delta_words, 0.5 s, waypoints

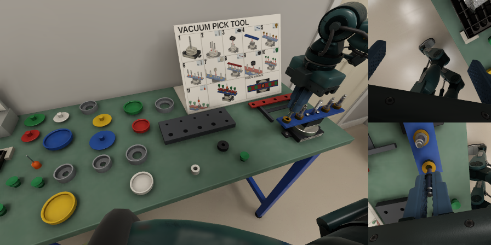R 305 318 382, 0 100 0, 32 0 -95, 9. L -524 238 -18, -1 100 1, 46 0 89, 110. Base. Head -18 45. Camera 455, 0 71 71, 100 0 0

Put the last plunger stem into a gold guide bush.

R left 1 down 11 away 2 close 9 L right 0 B500500500 E500500
